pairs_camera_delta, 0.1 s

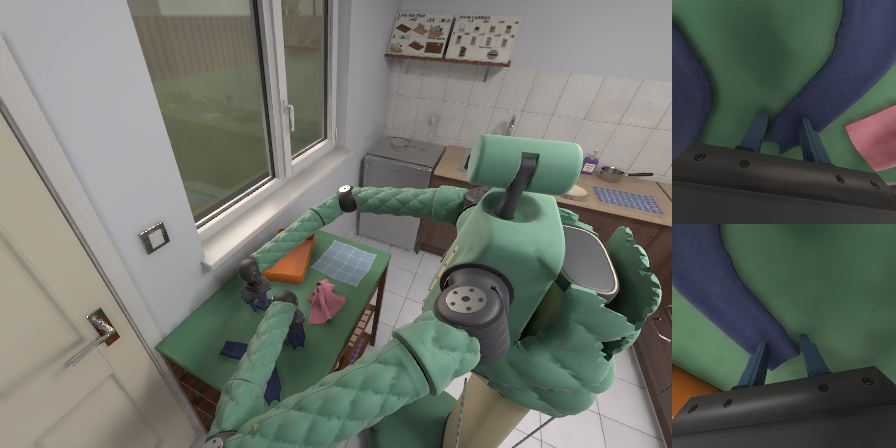R -318 338 1251, 2 79 62, -71 44 -54, 42. L -167 429 1130, 2 78 62, 71 -45 55, 42. Base. Camera 1824, 2 -81 -58

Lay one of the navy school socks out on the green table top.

R: position x=+3 y=+2 z=+4 rotation rx=+0.1 ry=+0.4 rz=-0.5 grip=-9 | L: position x=+3 y=+1 z=+4 rotation rx=+0.2 ry=+0.3 rz=-0.5 grip=-9 | base forward=+0 left=+0 turn_left=+0.0
